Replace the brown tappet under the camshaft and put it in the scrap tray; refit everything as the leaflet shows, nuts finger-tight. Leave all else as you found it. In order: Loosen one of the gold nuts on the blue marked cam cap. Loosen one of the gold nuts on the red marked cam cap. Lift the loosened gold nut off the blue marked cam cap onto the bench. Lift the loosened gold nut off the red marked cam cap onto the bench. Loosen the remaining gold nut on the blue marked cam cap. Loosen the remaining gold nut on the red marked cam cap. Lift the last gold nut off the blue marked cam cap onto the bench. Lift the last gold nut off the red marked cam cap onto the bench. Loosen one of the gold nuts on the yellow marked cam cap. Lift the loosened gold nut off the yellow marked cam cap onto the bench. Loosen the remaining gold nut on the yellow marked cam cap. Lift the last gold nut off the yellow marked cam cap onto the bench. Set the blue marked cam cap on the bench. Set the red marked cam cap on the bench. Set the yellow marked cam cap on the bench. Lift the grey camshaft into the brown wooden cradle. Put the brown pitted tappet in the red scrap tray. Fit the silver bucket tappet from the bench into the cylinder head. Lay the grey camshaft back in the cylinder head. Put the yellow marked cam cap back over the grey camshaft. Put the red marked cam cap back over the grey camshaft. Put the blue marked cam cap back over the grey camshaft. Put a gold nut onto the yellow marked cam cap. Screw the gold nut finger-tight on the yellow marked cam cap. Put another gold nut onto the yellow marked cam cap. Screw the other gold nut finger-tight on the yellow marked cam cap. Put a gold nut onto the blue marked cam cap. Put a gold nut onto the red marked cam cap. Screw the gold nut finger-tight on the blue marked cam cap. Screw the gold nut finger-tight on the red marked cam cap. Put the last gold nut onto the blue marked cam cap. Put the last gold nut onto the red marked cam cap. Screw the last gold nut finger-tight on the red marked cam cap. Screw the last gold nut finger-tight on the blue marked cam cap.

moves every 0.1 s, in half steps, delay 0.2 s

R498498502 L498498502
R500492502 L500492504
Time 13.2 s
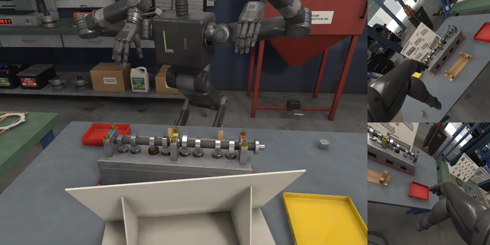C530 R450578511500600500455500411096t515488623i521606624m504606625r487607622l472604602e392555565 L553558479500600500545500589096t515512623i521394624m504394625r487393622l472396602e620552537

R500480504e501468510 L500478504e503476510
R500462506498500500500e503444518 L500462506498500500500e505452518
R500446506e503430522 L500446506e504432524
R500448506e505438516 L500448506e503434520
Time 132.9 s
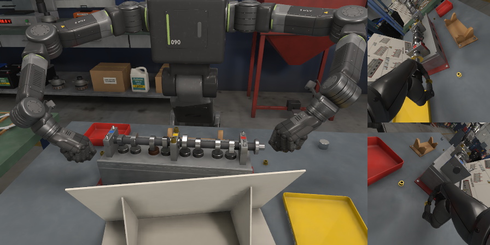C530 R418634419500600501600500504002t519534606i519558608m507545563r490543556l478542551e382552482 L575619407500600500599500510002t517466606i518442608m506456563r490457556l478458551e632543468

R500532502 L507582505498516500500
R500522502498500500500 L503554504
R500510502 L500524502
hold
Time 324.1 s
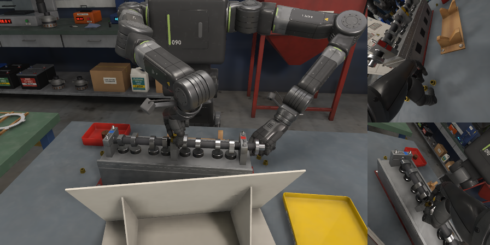C530 R494606405500600501461499592010t517530606i518564608m507544574r490540566l479539559e466544444 L566641434500600500592500539024t517480606i517426608m506456574r490460566l479461559e638548481

hold
Rt500505500i500495500
hold
Ri500495500
Rt500499500i501495500
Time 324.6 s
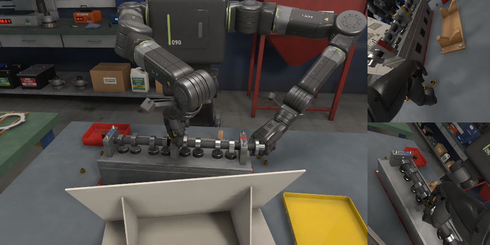C530 R494606405500600500461500592007t517531606i518562608m507544574r490540566l479539559e465544444 L566641434500600500592500539024t517480606i517426608m506456574r490460566l479461559e638548481

Rt501497500i501495500
Rt500498499i500499499
Rt500502499i500497498m500500499
Rt501506497i501495496m500500497r500500497l500500498
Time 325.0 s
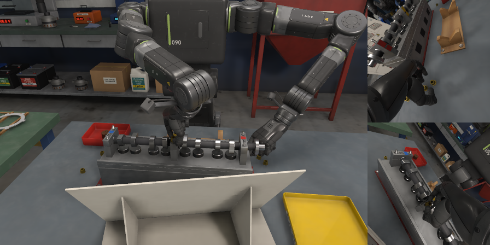C530 R494606405500600500461500592004t518531607i519558609m507544574r490540566l479539559e465544444 L566641434500600500592500539024t517480606i517426608m506456574r490460566l479461559e638548481

Rt501508497i502493496
Rt501506497m500500497r500500497l501500497
R498498502500510500500t500507497i501492496m500500497r500500497l501501497
R498498502500534500500m500500497r500500497
R498498500500566500500i501491496m500500497r500500497l500500498
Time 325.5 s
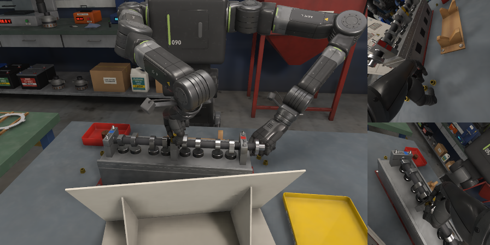C530 R494606405500600500461500592002t518534606i519558608m507544571r490540563l479539557e465544444 L566641434500600500592500539024t517480606i517426608m506456574r490460566l479461559e638548481

R500498500500594500500m500500497r500500497l500500498
R500498500500612500500
R498498498498622498500m500500497r500501498l500501498e370504498
R498498498498622498500
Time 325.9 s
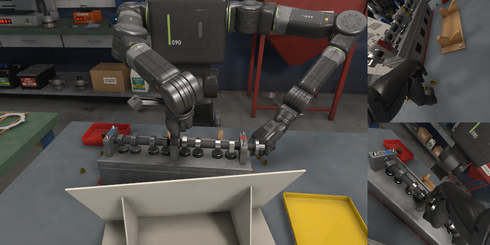C530 R494606405499600500490500600002t518534606i519558608m507544568r490540560l479540555e461546444 L566641434500600500592500539024t517480606i517426608m506456574r490460566l479461559e638548481

R496498499500624498500m500500497r500501498l500501498e354498522
R496498499500624498500
R496498499500622498500e374480539
R494498501500616498500m500501499r499502499l500501499
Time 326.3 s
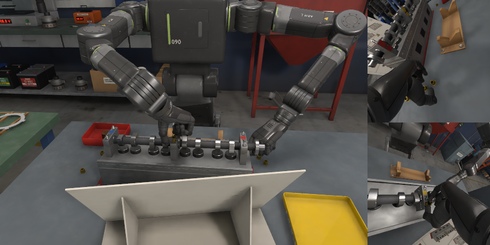C530 R494606404499600500573501568002t518534606i519558608m507544564r491541557l479541552e434547445 L566641434500600500592500539024t517480606i517426608m506456574r490460566l479461559e638547481

R494498501500606498500
R494500501498594500500e453438525
R496498501498580500500
R496498503498566498500
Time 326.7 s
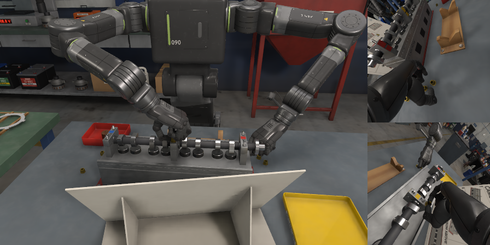C530 R494606403499600501600501496002t518534606i519558608m507545563r490542556l478542551e414542452 L566641434500600500592500539024t517480606i517426608m506456574r490460566l479461559e638548481

R496498503500556498500e515422504
R494498503500552500500e526424500
R495500505502554500500e520454499
R495500505500558500500e500500500
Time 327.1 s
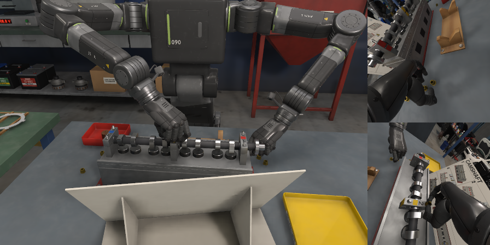C530 R493606403500600500587500450002t518534606i519558608m507545562r490543556l478542551e412527454 L566641434500600500592500539024t517480606i517426608m506456574r490460566l479461559e638548481

R497500505500564500500e488538498
R497500505500566500500e487564494
R497500505500576500500e502564488 Le500498500
R495500505500596500500
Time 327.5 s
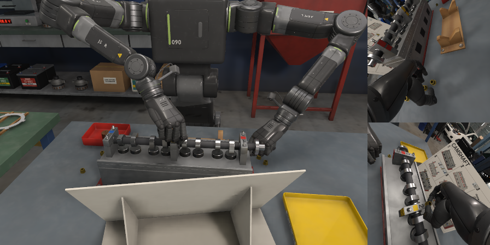C530 R493606403500600500562500421002t518534606i519558609m507545562r490543556l478542551e413524454 L566641434500600500592500539024t517480606i517426608m506456574r490460566l479461559e638548481

R497500505500614500500
R497500506500622502500e586518462
R497500506500624502500
R497500506502624502500e603514470
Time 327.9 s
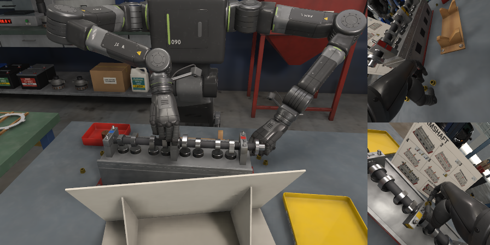C530 R493606404501600500505500400002t518534606i519558608m507545562r490543556l478542551e418534450 L566641434500600500592500539024t517480606i517426608m506456574r490460566l479461559e638547481

R499500506502624500500e604520476
R499498506502624502500
R501498506502622502500
R501498506502624500500
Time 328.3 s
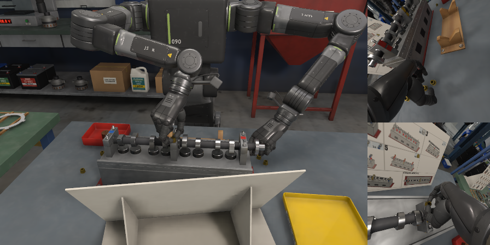C530 R493606404501600499429500430002t517534606i519557609m507545562r490543556l478542551e437537444 L566641434500600500592500539024t517480606i517426608m506456574r490460566l479461559e638547480

R501498504500604500500e567524501
R499498504502562500500
R499498504502524500500
hold
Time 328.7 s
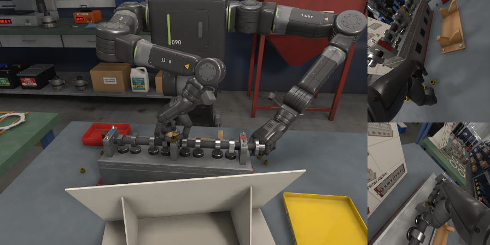C530 R493606405500600499400500502002t517534606i519557609m507545562r490543556l478542551e452545443 L566641434500600500592500539024t517480606i517426608m506456574r490460566l479461559e638548481

hold
R498498502500496500500t501505498i501492495
R498498502500490500500t500502499i500497498
R496498503500472500500t500499500i500501500
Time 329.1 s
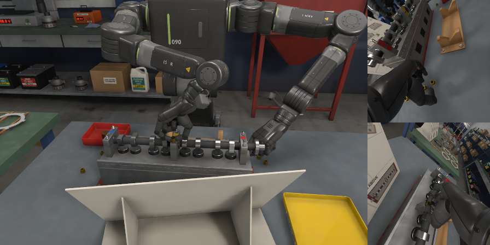C530 R493606405500600500401500513002t518534606i519557609m507545562r490543556l478542551e455545443 L566641434500600500592500539024t517480606i517426608m506456574r490460566l479461559e638547480

R496498503500448498500
R496500503500418498500t499498500i500502500e446490501
R496500501500396498500t500497500i500502500
R494498501500382500500t500495500i500505500m500500501
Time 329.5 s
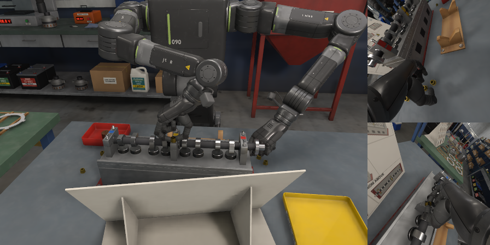C530 R493606405500600500400500494004t518533606i519559609m507545562r490543556l478542551e452543443 L566641434500600500592500539024t517480606i517426608m506456574r490460566l479461559e638547481

R496496499498378500500t500495500i500506499m500499505r500497503l500499501e415466512
R498498500500378500500t499498500i499504499m500499506r500498506l501498505
R498498500500380500500t500501500i499501499m500500506r500499505l500498504e405474527
R498496500500378498500t500503500m500500506r500500503l501498506
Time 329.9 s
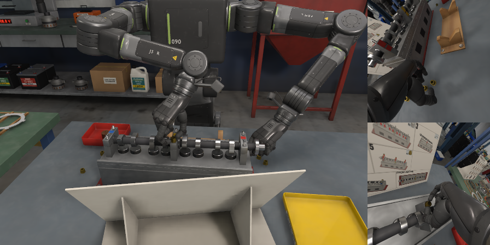C530 R493606404500600500432500427011t518528606i519563609m507545564r490542556l478542551e436539444 L566641434500600500592500539024t517480606i517426608m506456574r490460566l479461559e638547481

R498496498500380498500m500500505r500500502e408478539
R500500498500388498500t500501500m500499504r500500502l501500504
R500496498500396498500r500500502l500500502
R500498498502410498500r500500502
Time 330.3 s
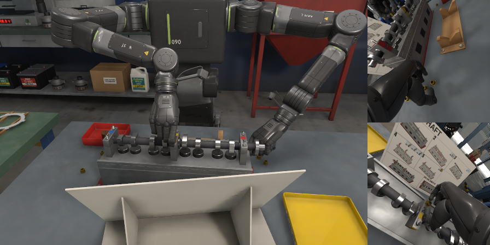C530 R493606404499600500508500400010t518529606i518565608m507544572r490540562l479539557e417535450 L566641434500600500592500539024t517480606i517426608m506456574r490460566l479461559e638547481

R499496496500424498500r500500502l500500501e485482510 Le500500500
R502496498500434498500r500500502
R500496498500436498500r500500502
R500498498500434498500e490552501
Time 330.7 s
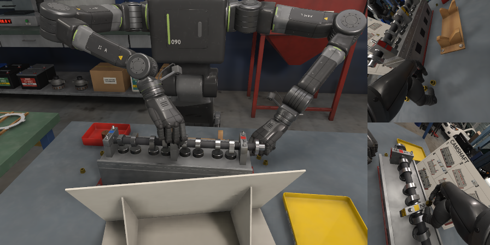C530 R493606404499600501566501425009t517530606i518565608m507543574r490540564l478539559e410532455 L566641434500600500592500539024t517480606i517426608m506456574r490460566l479461559e638547481

R500498498500432498500e496584499
R498498502500428500500e506594497
R498496502500422500500
R501500504500408500500
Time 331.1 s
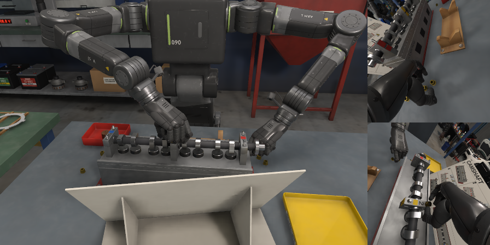C530 R494606403500600500592500461009t517530606i518565608m507543574r490540566l478539560e409539455 L566641434500600500592500539024t517480606i517426608m506456574r490460566l479461559e638548481

R502500502500394500500
R503500504500384498500
R503498504500380500500e626502459
R501498506498378500500
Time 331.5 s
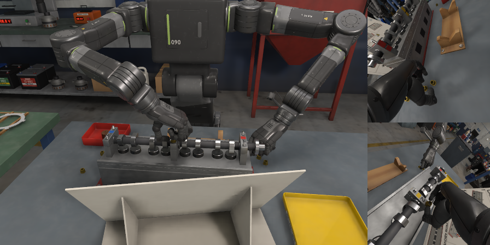C530 R493606404500600501599500511009t517530606i518565608m507543574r490540566l478539560e418551451 L566641434500600500592500539024t517480606i517426608m506456574r490460566l479461559e638547481

R501496506498376502500
R497498505498376502500
R497496505498378502500e637476495
R497496505498382502500e610466505
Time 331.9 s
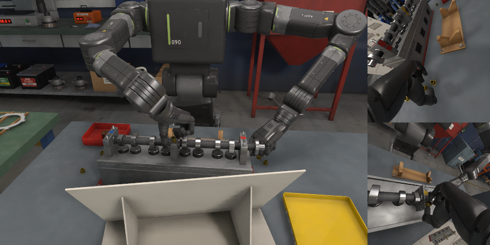C530 R494606404501600500552499585009t517530606i518565608m507543574r490540566l478539560e443551444 L566641434500600500592500539024t517480606i517426608m506456574r490460566l479461559e638547481

R494494503497390505500e577462504
R494496503499426504500
hold
hold
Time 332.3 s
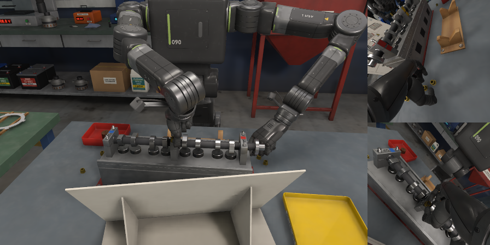C530 R495606405501600501475500597009t517530606i518565608m507543574r490540566l478539560e464546444 L566641434500600500592500539024t517480606i517426608m506456574r490460566l479461559e638547481

hold
hold
R498498502498500500500t500505500i500495500
hold
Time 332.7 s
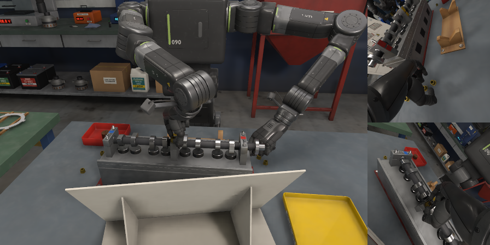C530 R494606405500600501461499592009t517530606i518565608m507543574r490540566l478539560e466545444 L566641434500600500592500539024t517480606i517426608m506456574r490460566l479461559e638547481

Ri501495500
Rt500498500i501495500
Ri500495500
Ri500499500
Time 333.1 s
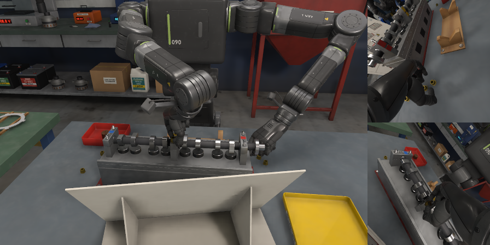C530 R494606405500600500461500592003t517533607i518560608m507543574r490540566l478539560e465545444 L566641434500600500592500539024t517480606i517426608m506456574r490460566l479461559e638547481

Rt500502499i500498498r500500499l501500499
Rt501506497i501496496m500500497r500500497l501500497
Rt501508497i501493496
Rt501506497m500500497r500500497
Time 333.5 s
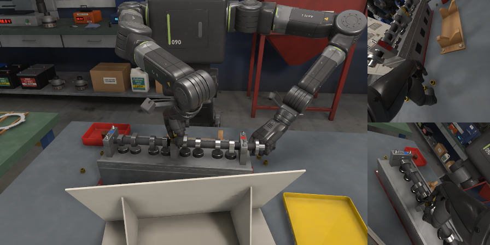C530 R494606405500600500461500592004t517531606i518558608m507543574r490540566l479539560e465545444 L566641434500600500592500539024t517480606i517426608m506456574r490460566l479461559e638547481

R498496502500510500500t501507497i502492496m500500497r500500497l501500497
R498498500500534500500m500500497
R498498500500566500500m500500497r500500497
R498498498498596500500t500506497m500500497r500500497l500500498
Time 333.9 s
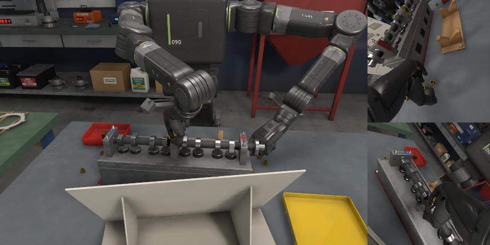C530 R494606405500600500463500593002t518534606i518558608m507543570r490540562l479539556e465545444 L566641434500600500592500539024t517480606i517426608m506456574r490460566l479461559e638547481

R496498499500612500500e404506495
R496498499500620498500m500500497r500501497l500500498
R496498499500622498500e358502509
R496498499500624498500
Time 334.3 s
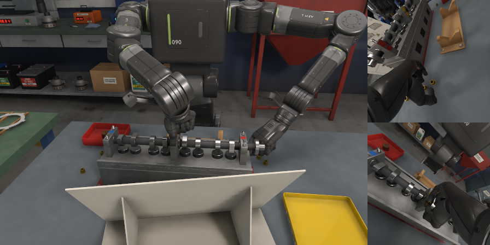C530 R494606404499600500519500598002t518534606i520558608m507543566r490540559l479539553e455547443 L566641434500600500592500539024t517480606i517426608m506456574r490460566l479461559e638547481

R494498499500624498500m500501498r500501499l500501499e361492531
R494498501500624498500
R494498501500618498500e396466538
R494498503500604498500m500501499r499501499l500501499
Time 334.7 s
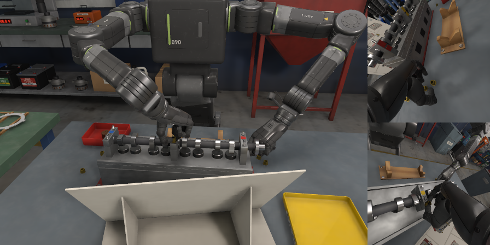C530 R494606404499600500586501552002t518534606i520558608m507544564r490541557l479540552e428547447 L566641434500600500592500539024t517480606i517426608m506456574r490460566l479461559e638547481

R494498503498592498500
R494498503498582500500
R497498505500568498500e497422508
R497498505500558498500
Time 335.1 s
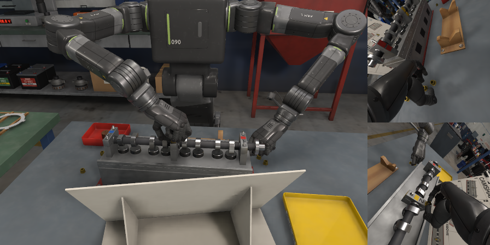C530 R494606403499600501599501489002t518534606i520558608m507545563r490542556l478541551e412539453 L566641434500600500592500539024t517480606i517426608m506456574r490460566l479461559e638547481

R497498505500554500500e522428501
R497498506500554502500e516460500
R497500506500558500500e496508501
R497500506500566500500e486546498
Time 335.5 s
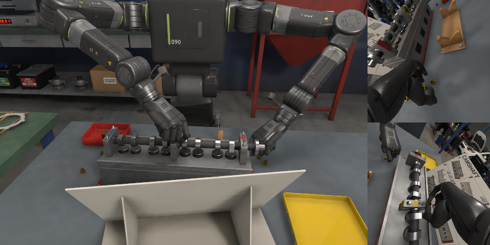C530 R493606403500600500581500442002t518534606i520558608m507545562r490542556l478541551e413524454 L566641434500600500592500539024t517480606i517426608m506456574r490460566l479461559e638547481

R497500506500568500500e489566493 Le500500500
R497498506500580500500
R497498506500600500500
R497498506500616500500
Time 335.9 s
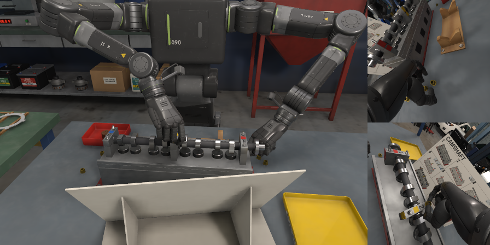C530 R493606403500600500551500414002t517534606i520558608m507545562r490542556l478541551e412530454 L566641434500600500592500539024t517480606i517426608m506456574r490460566l479461559e638547481

R499498506500622500500
R499498506500624502500e600522464
R499498506500624502500e609514469
R501498506502622502500
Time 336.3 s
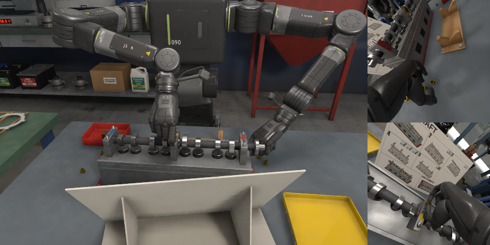C530 R493606404501600500480500402002t517534606i520558608m507545562r490542556l478541551e423536448 L566641434500600500592500539024t517480606i517426608m506456574r490460566l479461559e638547481

R501498506502624502500t502506497r500501500l500501500e601522484
R501498504502624500500
R501498504502624500500
R501498504502598500500e564524499
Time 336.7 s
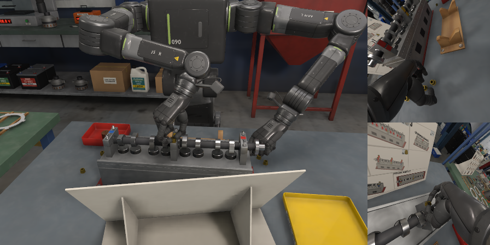C530 R493606405500600499414500449002t517534606i520558608m507545562r490542556l478541551e442540444 L566641434500600500592500539024t517480606i517426608m506456574r490460566l479461559e638547480

R500498502502554500500
hold
R498498502502502500500
hold
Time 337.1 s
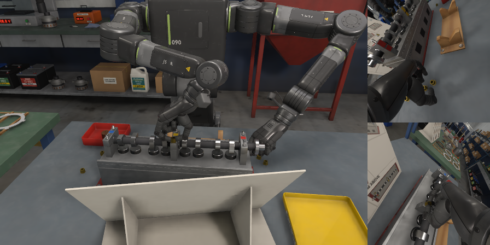C530 R493606405500600499401500511002t518534606i520558608m507545562r490543556l478542551e454545443 L566641434500600500592500539024t517480606i517426608m506456574r490460566l479461559e638548481

Rt501504498i501493496
R498498502502498498500t500501499i500498499
R496498503502490498500t500499500i500501500
R496498501502472500500t500498500
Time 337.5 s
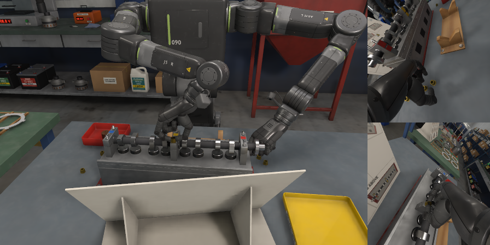C530 R493606405499600499401499512002t518534606i520558608m507545562r490543556l478542551e455545443 L566641434500600500592500539024t517480606i517426608m506456574r490460566l479461559e638548481

R496498501502450500500t500497500i500502500
R496498501502418500500t500497500i500503500e452492501
R494498501502394500500t500497500i500504500
R496498503500382500500t500499500i499504500m500499502r500499502l500499501
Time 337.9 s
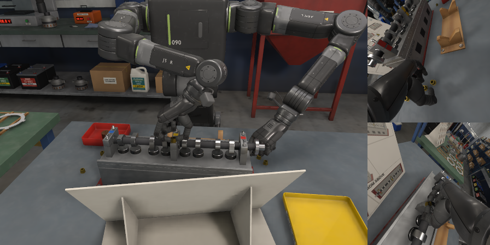C530 R493606405500600499400500494005t518532606i519559608m507545562r490543556l478542551e452543443 L566641434500600500592500539024t517480606i517426608m506456574r490460566l479461559e638548481

R496498501500380500500m500498507l501498503e409464514
R498498500500378500500r500497504l500499502
R498498500500378500500t499500500m500499507r500499505l501498505e403474527
R498498500500378498500i499500500m499500505
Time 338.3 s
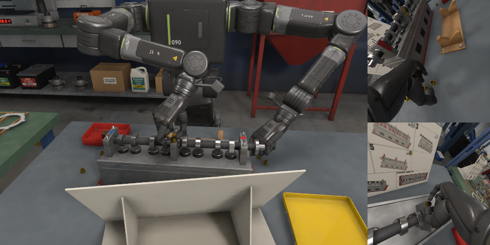C530 R493606404500600500432500427009t518530606i519564608m507544565r490542557l478541552e436539444 L566641434500600500592500539024t517480606i517426608m506456574r490460566l479461559e638547480

R498498500502382498500m499500504r500500503l501500503e412484536
R500496498500390498500m500501503r500500502l500500503
R500498498500398498500r500500502l500500502e449480527
R500496498500408498500r500500502l500499502
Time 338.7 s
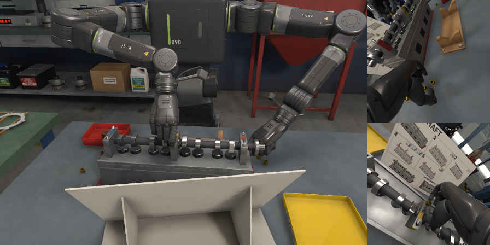C530 R493606404500600500498500400009t518530606i518564608m506543572r490541562l478539556e417535450 L566641434500600500592500539024t517480606i517426608m506456574r490460566l479461559e638547481

R500498498502422498500r500500502
R500498498502432498500l501500501
R499496496500436498500r500500501
R499496496500434498500e492548501
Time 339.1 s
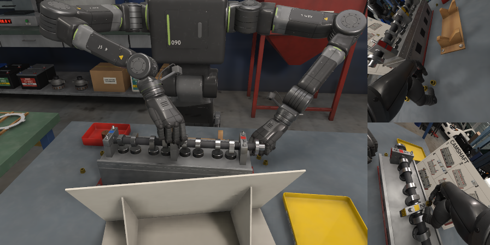C530 R493606404499600500566501425009t517530606i518564608m507544574r490540565l478539559e410531454 L566641434500600500592500539024t517480606i517426608m506456574r490460566l479461559e638548481

R500498500500432498500e496582499
R500500502500428498500e509596495
R500502502500422500500
R502496502500408500500
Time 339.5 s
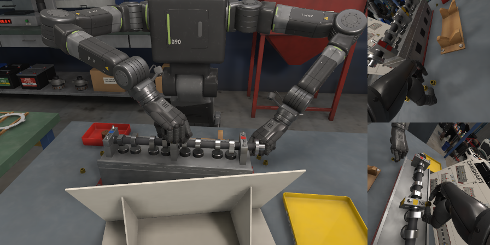C530 R493606403500600500592500461009t517530606i518564608m507544574r490540566l479539559e409539455 L566641434500600500592500539024t517480606i517426608m506456574r490460566l479461559e638547480

R503498504500394500500
R503498504500386498500
R501498504498380498500e620500459
R499498504498376500500
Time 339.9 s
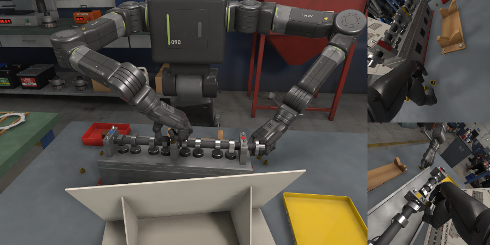C530 R494606404500600501598500520009t517530606i518564608m507544574r490540566l479539559e418551451 L566641434500600500592500539024t517480606i517426608m506456574r490460566l479461559e638547481

R499498506498376502500
R499498506498378502500
R497496506498380502500
R497496505499382504500e614468507
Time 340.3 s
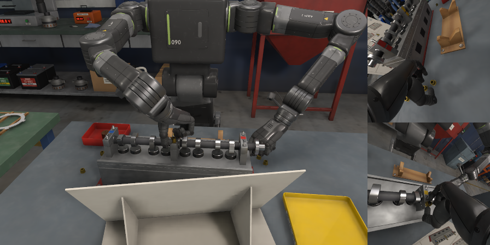C530 R494606404501600500551499586009t517530606i518564608m507544574r490540566l479539559e443551444 L566641434500600500592500539024t517480606i517426608m506456574r490460566l479461559e638547481

R494496503497390505500e577456506
R494496501497426505500
R494496501498466502500
hold
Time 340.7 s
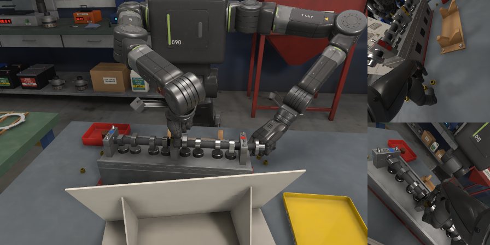C530 R495606405501600501475500597009t517530606i518564608m507544574r490540566l479539559e464546444 L566641434500600500592500539024t517480606i517426608m506456574r490460566l479461559e638547481

hold
hold
Rt500505501i501495500
R499498504
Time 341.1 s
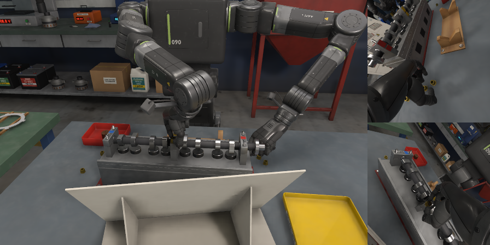C530 R494606405500600500461500592009t517530606i518564608m507544574r490540566l479539559e466544444 L566641434500600500592500539024t517480606i517426608m506456574r490460566l479461559e638547480

Rt500504500i500495500
Rt500500499i500495500
Rt500497499i500495500
Rt501500498i501497498
Rt501509496i502492495m500500498r500500498l500500498
